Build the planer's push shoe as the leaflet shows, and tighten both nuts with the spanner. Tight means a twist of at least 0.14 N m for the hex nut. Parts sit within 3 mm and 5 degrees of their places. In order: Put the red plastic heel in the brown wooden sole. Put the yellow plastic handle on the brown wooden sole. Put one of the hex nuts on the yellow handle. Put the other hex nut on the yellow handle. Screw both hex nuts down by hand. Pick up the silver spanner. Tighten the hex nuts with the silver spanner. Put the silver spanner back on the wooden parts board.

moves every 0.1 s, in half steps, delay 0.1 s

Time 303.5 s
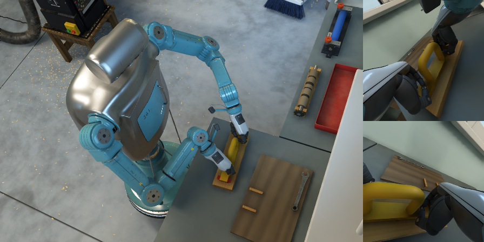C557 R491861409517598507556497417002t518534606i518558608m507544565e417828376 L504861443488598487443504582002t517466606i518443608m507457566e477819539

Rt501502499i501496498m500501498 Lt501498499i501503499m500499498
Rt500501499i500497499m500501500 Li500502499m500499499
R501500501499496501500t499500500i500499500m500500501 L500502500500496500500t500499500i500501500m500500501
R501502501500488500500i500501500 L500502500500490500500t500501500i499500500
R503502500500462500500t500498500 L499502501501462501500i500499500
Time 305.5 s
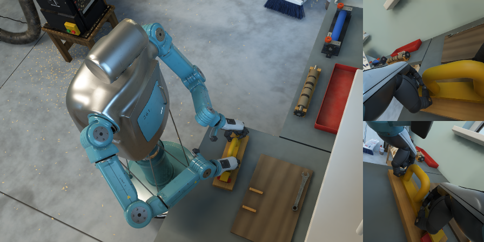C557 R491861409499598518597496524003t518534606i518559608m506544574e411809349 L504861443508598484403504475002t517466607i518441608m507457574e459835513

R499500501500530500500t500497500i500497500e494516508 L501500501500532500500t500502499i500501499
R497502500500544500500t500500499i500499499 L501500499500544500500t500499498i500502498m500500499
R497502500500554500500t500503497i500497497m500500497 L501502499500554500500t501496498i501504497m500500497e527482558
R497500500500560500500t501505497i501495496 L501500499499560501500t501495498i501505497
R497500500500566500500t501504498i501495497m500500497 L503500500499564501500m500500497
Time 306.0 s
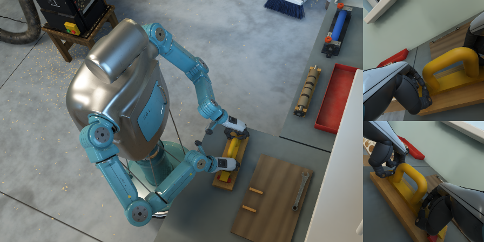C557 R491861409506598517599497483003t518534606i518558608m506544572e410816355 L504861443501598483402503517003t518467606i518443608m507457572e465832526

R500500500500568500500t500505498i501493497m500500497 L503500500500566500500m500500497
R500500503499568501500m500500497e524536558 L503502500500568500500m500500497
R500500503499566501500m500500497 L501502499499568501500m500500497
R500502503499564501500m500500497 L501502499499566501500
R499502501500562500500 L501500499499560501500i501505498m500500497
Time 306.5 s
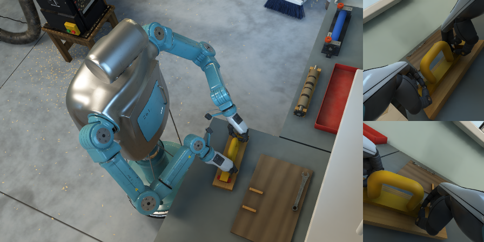C557 R491861409515598510570497429002t518534606i518558608m506544568e415826370 L504861443490598486430503571002t518467606i518443608m507457568e474822538

R500502500499542499500m500500497 L501500499500540500500
R501502501
R501502501499502501500m500500497 Lm500500497
hold
Rt500504498i501494497m500501498 Lt500497499i501504498
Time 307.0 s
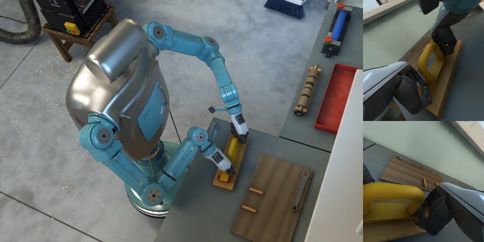C557 R491861409517598507556496417002t518534606i518558608m506544564e417828376 L504861443488598488444503582002t518467606i519443608m507456564e477819539

R500502500500496500500t500502499i500498499m500500501 L500502500500498500500t500499499i500502499m500500501
R501502499500490500500t500499500i500501500 L500502500500492500500t500501500i500499500m500500502
R503502500500464500500e489486460 L499502501500466500500
R504502499500434500500t500497501i500502500 L499502501500434500500t500503500i500498500
R503502497500408500500t500497500i500503500 L497502500500408500500t500503500i500497500e452554455
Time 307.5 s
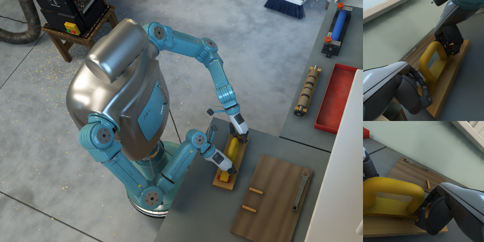C557 R492861409514598511576496435004t518533606i518559608m506544565e414825368 L504861443491598485425503566004t518468606i519441608m507457565e473824537

R501500499501390501500t500496501i500504500 L497500500500392500500t500503500i499496500
R501498499501386501500t500496501e483426412 L499498501501390499500t500501500
R501500499501390501500t500499500i499503500m500500502 L499498501501392499500i499497500m500500503
R501498499501418499500m500500504 L497500500501418499500m500500505
R503496497503462497500t500501500 L497500500501460499500m500500506
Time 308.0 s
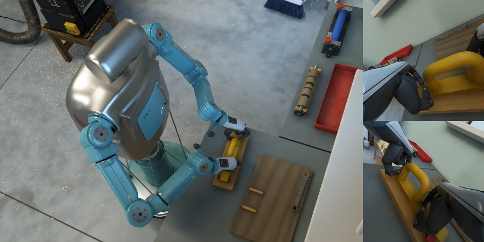C557 R491861409499599517598497522010t518529606i518564608m506544566e412809350 L504861443506598483402503481009t518470606i518437608m507457568e460835515

Rt500501500m500500504 Lm500500505
Ri500500499m500500504 Lm499500504
Rm500500504
Rt500505500i501494500m500500504 L500500500500498500500t500495500i501505500
R500500500500498500500i501495500m500500503 L499500501500496500500
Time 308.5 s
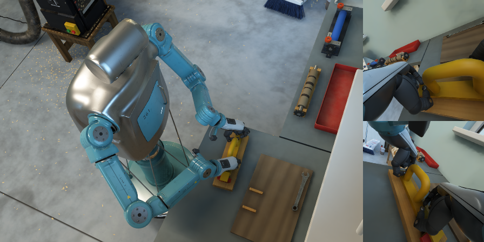C557 R491861409499598518596496526008t518530607i518563608m506544572e412808349 L504861443507598484403503476008t518470606i518437608m506457574e459835513

R500500500500504500500i501495500 L499500501500500500500
R500500500500514500500i501494500 L500500500500512500500t499501500i500505500
R499500501500526500500t499497500 L501500501500526500500t499503500i500505500e517494531
R499502501500540500500t500497499i500499499 L503500500500540500500i500505500
R499502501500552500500t500501498i500498497m500500499 L503502500500550500500t500499499i500501499
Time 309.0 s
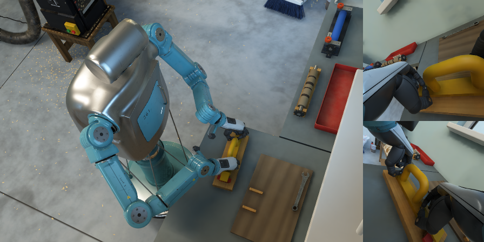C557 R492861409502598518600496508003t517532606i519557609m506544574e410812351 L504861443505598483400503492004t517469607i518444608m506457574e462834519

R497502500500560500500t500503498i500497497m500500497e498536533 L501500499500558500500t501496498i501502498m500500498
R497500500500564500500t500504499 L501500499500564500500t501493497i501503497m501500497
R499502501500566500500t500505498i501494497m500500497 L501500499499566501500
R499502501500568500500m500500497 L501500499499566501500i501506497m500500497e538462555
R499502501499568501500m500500497 L501500499499566501500t500495498m500500497
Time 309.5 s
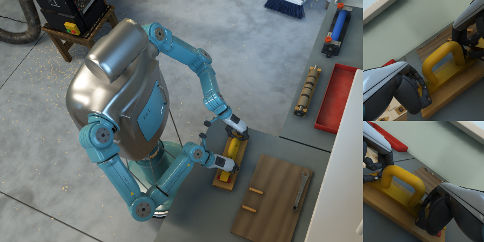C557 R491861409512598514588496452003t518533606i518558608m506544570e412822362 L504861443495599484413503548002t518466606i519442608m507457571e470827534

R500502503499566501500m500500497 L501500499499566501500i501507497m500500497
R500502503500564500500e529522564 L501500499499562501500m500500497
R500502503500548500500m500500497 L501500499500546500500
R501502501499524501500 L503500500500522500500m500500497
hold
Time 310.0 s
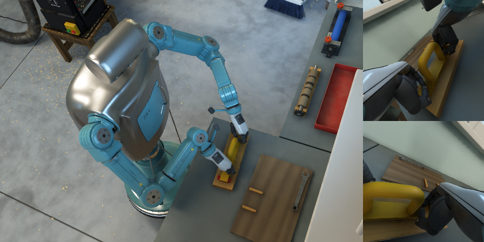C557 R491861409516598507557497418003t518534606i518558608m506544566e418827376 L504861443488598488443503582002t517466606i519443608m506457566e478818539

Rm500500497
Lm500499498
R500502500500498500500t500502499i501497499m500500499 L500502500500498500500t501498499i501503499m500500499
R500502500500494500500t500500501i500499500m500500502 L500502500500494500500t499500500i500500501m500500501
R503502500500474500500t500499500i500501500 L499502501500476500500t500501500i500499500
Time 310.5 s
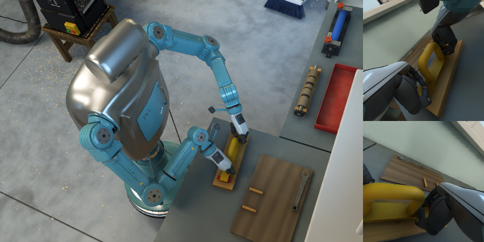C557 R491861409516598507558497418003t518534606i519558608m506544564e417827375 L504861443488598487442503581002t517466606i519443608m507456564e477819539

R503502500500442500500t500498501i500502500 L499502501500446500500t500502500i499498500
R501502499500412500500t500496501i500503499e466462412 L496502501500416500500t500503500i499497499
R501500499500392500500t500496500i499504500 L497500500500396500500t500504500i499497500
R501500499500386500500t500498499i499504500m500500502 L497500500501390499500t500502500i500496500
R501500499503388500500t500500499m500500504e496422425 L497498500501392499500i500496500m500500501e452542398
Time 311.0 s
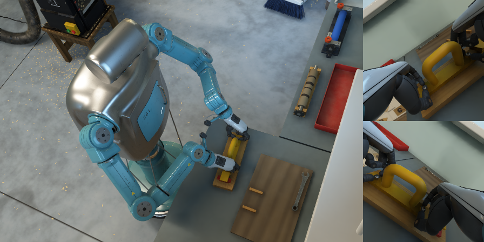C557 R491861410505599515599497485009t518529606i518562608m506544566e411817355 L504861443499598482402503519008t517470606i518439608m506456565e465832527

R504498499503406500500t500501500m500500505 L496498501501408499500m500500505
R504496496503448497500m500500503 L497498500500448497500i500499500m500500506
R501496499504482499500m500500503 L497500500501482499500m500500506
Lm500500504
R500500500500500500500m500500502 Lm500500503
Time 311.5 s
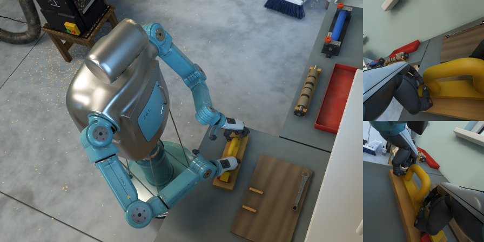C557 R491861409499598518596496528009t518530606i518564608m506543571e412807348 L504861443507598484403503477009t517470606i518436608m506457572e460835514

Rm500500502 L501500499
Rm500500502
Rt500504500i501496500m500500502 Lt500496500i500504500
Rt500505500i501495500 L500500500500496500500t500495500i500505500
R501500501500504500500i501495500 Li500505500
R500500500500514500500i500495500 L500500500500506500500t501502500i501505500
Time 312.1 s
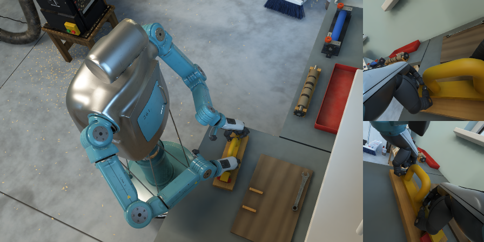C557 R491861409499598518596496528003t518534606i518561608m506543574e412807349 L504861443507598484403503475004t517467607i518440608m507457574e460835513

R500500500500524500500t500497500i500495500 L501500501500520500500i501505500
R499500501500536500500i500499499 L501500501500536500500i501505500
R497502500500548500500t500500499i500498498m500500499 L501502499500548500500t500499499i500501499e522486554
R497502500500558500500t501504498i501497497m500500497 L501500499500556500500t500496498i500502497m500500498
R500500500500562500500i501496498 L501500499499562501500t500494498i500504497m500500497
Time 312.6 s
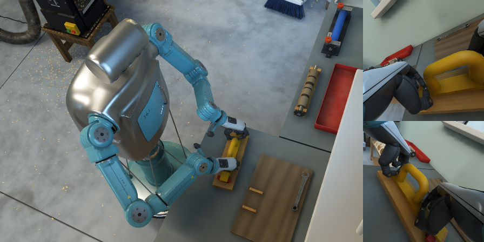C557 R491861409504598517600496496004t518532606i518558608m506543574e410815354 L504861443503599483400504504004t518469606i519444608m507457574e464832524

R500500500500566500500t501505498i501494497m500500497e511538545 L503500500499566501500i501505497
R499500501500568500500t500505498m500500497 L503500500499566501500m500500497
R499500501499568501500m500500497 L503500500500566500500m500500497
R499502501499566501500m500500497 L501500499500566500500m500500497
R499502501499564501500 L501502499499564501500m500500497
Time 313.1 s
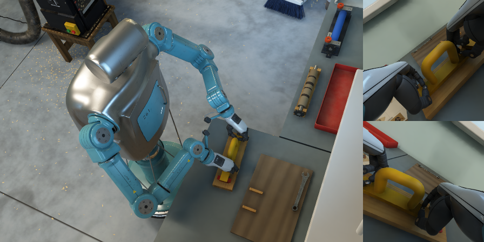C557 R491861409513598512579497439003t518533607i518558608m506543569e414825368 L504861443492599485421503561002t518467606i519443608m507457569e473823537

R499502501499554501500m500500497e527518555 L503502500499554501500
R500502503500530500500 L503500500499530501500m500500497
R501502501500510500500 Le510488504
Rm500500497 Lm500500497
hold
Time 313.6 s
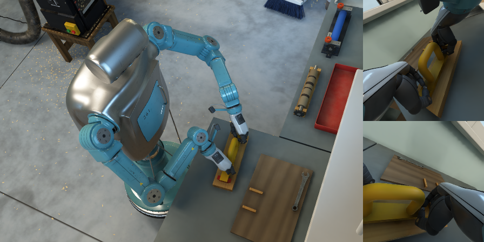C557 R491861409517598508556497417003t517533607i518558608m507543566e417827376 L504861443487598487443503582002t518467607i519443608m507457565e478818539

R500502500499498501500t501503498i501496498m500500499 Lt500498499i501503498
R500502500500494500500t500501500i500499500m500500501 L500502500500496500500t500499500i500501500m500500501
R500502500500482500500t500499500i500501500m500500502 L500502500500482500500t500501500i500499500
R503502500500452500500t500498500i500502500 L499502501501454499500t500502500i500498500
R504502499500420500500t500497500i500503500e472466421 L499502501501424499500t500503500i500497500
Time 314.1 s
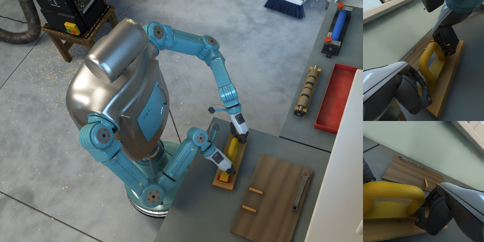C557 R491861409515598509565497424004t518533606i518559608m507543565e415826371 L504861443489598486435503576003t518467607i519443608m507457565e475821538

R503500497500398500500t500497500i500503500 L497502500500402500500t500503500i499497500
R501498499500388500500t500497500 L497500500500392500500i499497500
R500498500503390500500i500502500m500500501e492426421 L497498500501392499500i499496500m500500503
R501498499503398500500t500499500m500500502 L497498500500400497500
R504496496503432497500t500501500m500500503 L497500500500434497500m500500505e475514432
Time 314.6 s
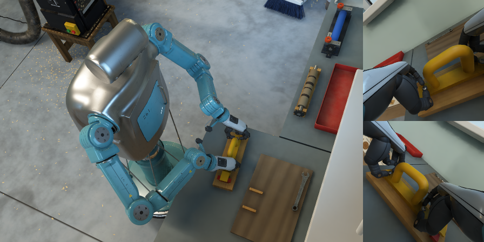C557 R491861410501599517600497508009t518529606i518562608m506543566e412810350 L504861443503598483400503497008t518470607i518438608m507457566e461834518

Ri499501500 L497500500501472499500t500499500m500500505
Rm500500504 Lm500500505
R500500500501500501500m500500504
Rm500500505 Lm500500502
hold
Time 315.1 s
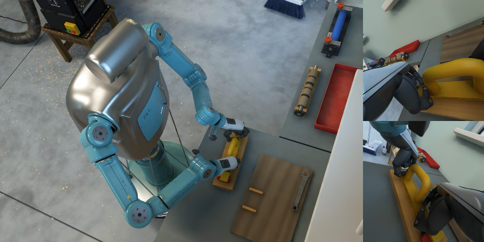C557 R491861409499598518596496528009t518530606i518564608m506543571e412807348 L504861443507598484403503476008t518470607i518436608m507457573e460835514

hold
R500500500500508500500 L500500500500508500500
R500500500500518500500 L500500500500518500500
R499500501500530500500m500500501 L500500503500532500500
R499500501499544501500 L501500501500544500500
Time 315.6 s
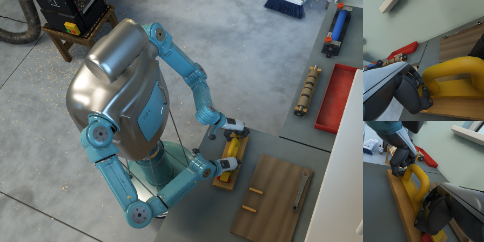C557 R491861409500598518598496519009t518530606i518564608m507543574e411809350 L504861443506598483401504486008t518470607i518436608m507457573e462834518

R499500499500554500500 L503500500500554500500
R500500500499558499500 L501500499499556501500
R500500500499556499500 L501498499499558501500e532472555
R499500501500554500500 L503498500500558500500
R500500500500544500500e513522533 L503500500500556500500
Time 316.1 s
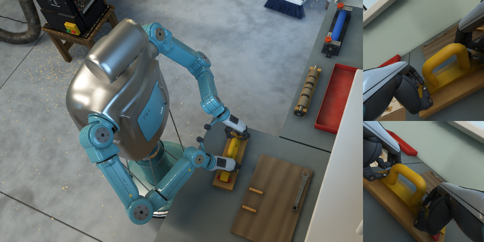C557 R491861409509598516595496470009t518530606i518564608m507543574e411820359 L504861443497599483407503535008t518470607i518436608m507457573e469828532

R499500501499532501500 L500500500499554501500
R499502501497518500500 L501500499499546501500
L501500499499534501500
L500500500499520501500
R501500499500500500500
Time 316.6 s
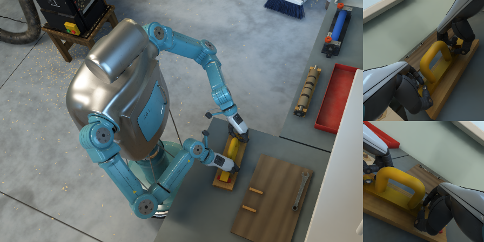C557 R491861409512598513587496451009t518530606i518564608m507543574e412822362 L504861443491598485428504570008t518470607i518436608m507457573e475822538

hold
hold
Rt500502500i501498499
Rt500505500i501495500
Ri501495500
Ri500495500
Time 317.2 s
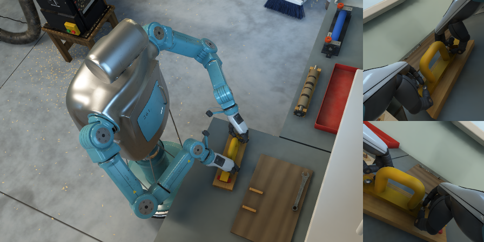C557 R491861409512598514587496451004t518533607i518560608m507543574e413822362 L504861443490598485429504571008t518470607i518436608m507457573e475821538

R500500500t500498500i500495500
Ri500495500
Rt500499499i500499499
Rt500503499i500498498m500500499
Rm500500497
R499500501500504500500t500504499i500497499 L500500500500502500500
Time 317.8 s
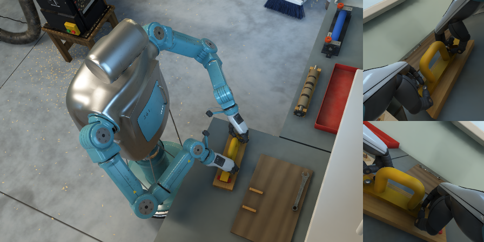C557 R492861409512598513587496451003t518533606i518557608m507543574e413822362 L504861443490598485429503571008t518470607i518436608m507457573e475821538

R499500501500508500500t500504498i501496498m500500497 L501500499500504500500
R500502500500512500500t500504498i501494497m500500497 L501500501500504500500
R500502500500516500500t500505498m500500497 L500500500500506500500
R500502500500520500500t501505498i501493497m500500497 L500500500500508500500
R500502500500522500500m500500497 L501500499500508500500
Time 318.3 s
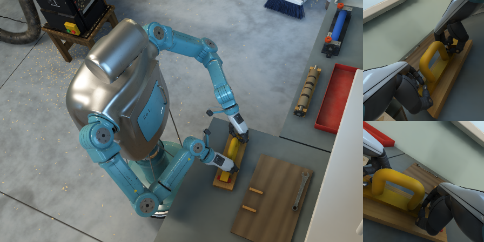C557 R491861409513598512582496442002t517534606i518557608m507543569e414824366 L504861443489598486432504574008t518470607i518436608m507457573e475821539

R500502500500524500500 L500500500500510500500
R500502500500524500500m500500497 L500500500500510500500
R499502501500524500500 L500500500500510500500
R499502501500524500500e514506523 L501500499500508500500
R500502500500524503500m500501498 L501500499500508500500
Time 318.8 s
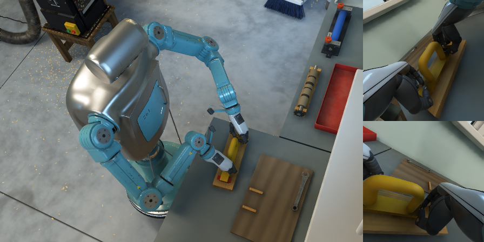C557 R491861409516598509567496426002t518533607i518557608m507543565e416826372 L504861443488598487439504579008t518470607i518436608m507457573e477819539

R500502500500522503500 L500500500500508500500
R500502500500516500500 L501500501500506500500
L500500500
hold
hold
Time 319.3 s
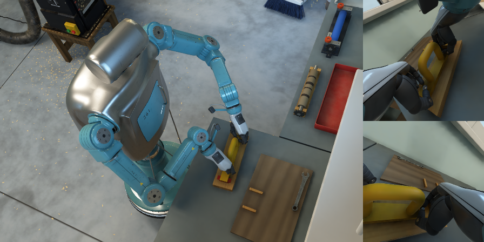C557 R491861409516598507557497418002t518533607i518557608m507544563e418827375 L504861443488598487443503582008t518470607i518436608m507457573e478818539

R500502500500496500500t501503498i501496498 L500500500500496500500
R500502500500486500500t500501500i500499500 L500500500500488500500
R500502500500460500500t500499500i500501500 L499502501500460500500
R503502500500430500500t500498500i500502500e473470428 L499502501500428500500
R503502500500404500500t500497500i500503500 L497500500500404500500
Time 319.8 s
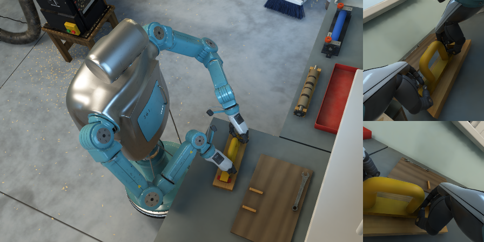C557 R491861409514598511578496437004t518533607i518558608m507544563e415824367 L504861443491598484422503562008t518470607i518436608m507457573e473824537

R501502499500390500500t500497500i500503500 L497498500501390499500e448558419
R501500499500386500500t499495501i499504500 L497500503501384499500
R501498499503394500500t499496501 L496500501501390499500
R503496497504432499500 L497500500501428499500
R504498496503474497500t499498500 L497498500501472499500
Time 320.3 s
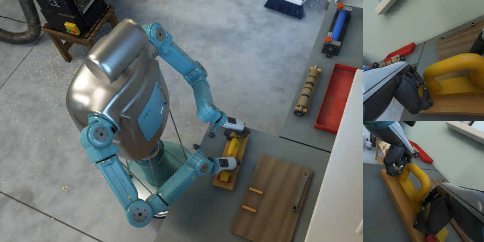C557 R491861409500598517598497521011t517528607i518563608m507544563e412809349 L504861443507598483403503477008t518470607i518436608m507457574e460835514

R503498500501494499500t500500499i500501500m500500502 L499500501501494499500
hold
Rt500502500m500499505
Ri500497499m499499510 Lt499498500i500502500
R499500501500502500500t501505500i501494499 L500500500500496500500t500495500i501505500
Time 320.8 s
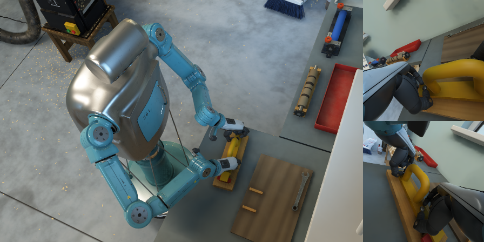C557 R492861409500598518597496523010t517528607i518563608m507543569e412808349 L503861443508598484403504474008t518469607i518436608m507457574e460835513

R497500500500506500500 L500500500500494500500
R499500499500512500500t500505500i500495500e499502501 L500500500500502500500i500505500
R500500500500518500500t500503500i500495500 L501500501500514500500t500503500i500505500
R500500500500526500500i500501500 L503500500500526500500i500505500e515492530
R499502501500534500500t500499500i500499500 L501502499500534500500t500500499i500501499
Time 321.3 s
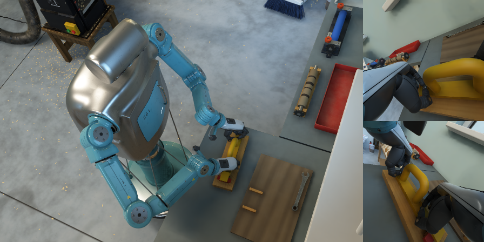C557 R491861409502598518599496510002t517533607i518558608m506543574e411810350 L504861443507598484402504482003t518468607i518443608m507457574e461834516

R499502501500542500500t500500498i500497498m500500499 L500502500500542500500t500497498i500502498m500500498
R499500501500546500500t501501498i501496498m500500497 L500500500500546500500m500500497
R499500499500548500500t501502498i501496498 L503500500500548500500t500496499i501503499
R500500500500550500500t501504499i501495498m500500497 L503500500499550501500i501504499m500500497
R499500501499550501500i501494497m500500497e515528538 L503500500499550501500t500496498i501505498m500500497e530474547
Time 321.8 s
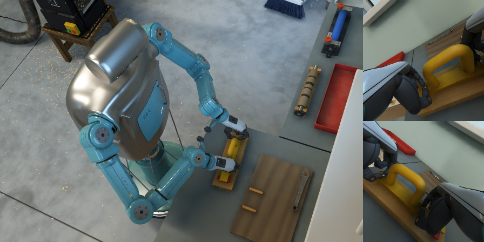C557 R491861409509598516594496467002t518533606i519558608m506543572e411819358 L504861443499598483403504524002t518467606i519443608m507457570e466831528

R499500501499550501500t500505498i501493497m500500497 L501500499500550500500t500495498m500500497
R500502503500548500500m500500497 L501500499500548500500
R500502503500544500500 L501500499499544501500t500494497i501506497m500500497
R501502501499528501500m500500497 L501500499499528501500
hold
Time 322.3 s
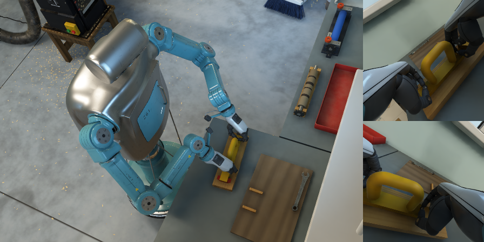C557 R491861409514598511575497434002t517533606i518558609m506543567e415825368 L504861443492598484420504560002t518467607i519443608m507457566e473824536

R500502500500502500500i501492496m501500497 L500500500500502500500i501507497m500499498
hold
Rm500501498
Rt501504498i501494497 Lt500495498i501505498m500499499
Rt500502499i500498499m499500500 L500502500t500498499i500502499m500500499
Rt500499500i500501500m500499501 Lt500501500i500499500m500500501
Rt500498500 Lm500501501
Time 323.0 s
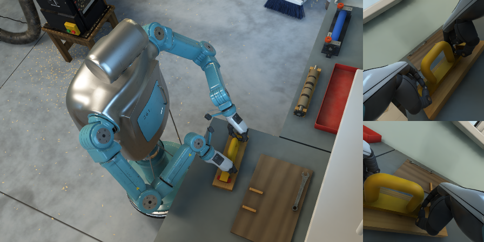C557 R491861409515598511574497433003t517533607i518558609m506544564e415825368 L504861443492598484420504560003t518467607i518443608m507455564e473824537

Rt500497500i500502500 Lt500503501i500498500
Rt500497500i500503500 Lt500503501i500497500
Rt500495501i499506500m500500501 Lt500506501i499493500m500500501
Rt500498500i499506499m500500505 Lt500505499i499492500m500500505
Ri499504499m500500506 Lm500500506
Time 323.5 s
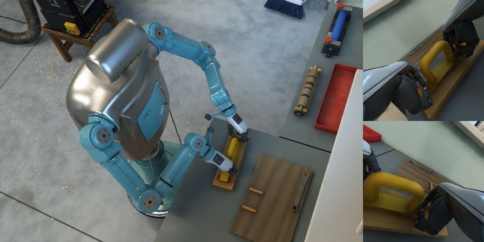C557 R491861409514598511574497433009t517528607i518562609m506543565e415825368 L504861443492598484420503560010t518472608i518438608m507456565e473824537

Rm500500506 Lm499500506
Rt500501500m500501505 Lt500499500m499500505
hold
Ri500499500
R500496500m500500501 L500496500m500500501
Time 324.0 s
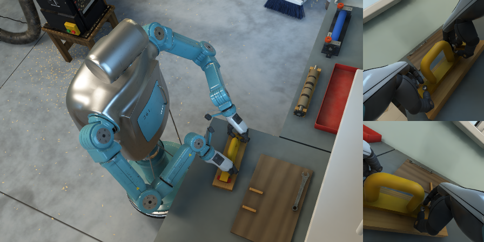C557 R491861409514598511574497433011t517529607i517565608m506544573e415825368 L504861443492598484420503560014t518473607i517433608m506456573e473824536

R500492500 L500492500
R499482493 L503486506
R494474483 L504482513
R487470470497498500500e492482469 L510476518
R483468460499492499500e482476456 L515470521
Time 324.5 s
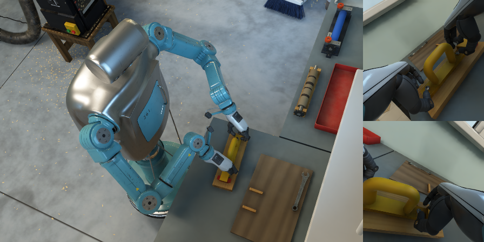C557 R490856407515598511574496433010t517529607i518565608m506543574e414823365 L504858444492598484420504560013t518473607i517433608m506457574e474822539

R483472455496480496500e468472445 L528474509500498500500
R483478455493468493500e455468438 L540484489501496499500
R483482458490456490500e444458432 L551494461501494499500
R482484459489448489500e437450430 L558498437501494499500
R482486459489446489500e434442433 L561502422500492497500
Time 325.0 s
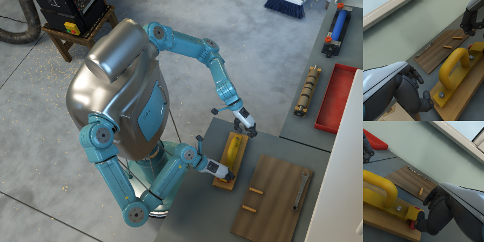C557 R486850395518598508589487457010t517529607i518565608m506543574e401813348 L515853441493599484418504558013t518473607i517433608m506457574e479820530

R483488460489446489500 L564506417500492497500
R485486462489446489500 L565506415500492497500
R483486460490446487500 L565504415500492497500
R483488460492448489500 L558504425500492497500
R483488463490452490500 L548504435499494496500
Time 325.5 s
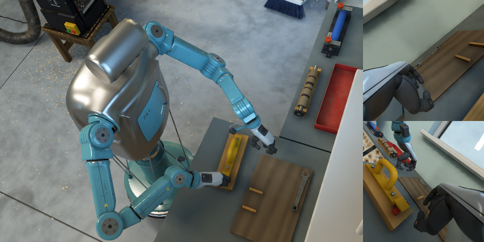C557 R481846384524597508597475507010t517529607i518565608m506543574e386796335 L532854419495599485415504552013t518473607i517433608m506457574e484814503

R490488470493464490500 L537504452499496496500
R494492480496476493500 L524502470499496499500
R496498490497486497500 L514500486
L504500496
hold
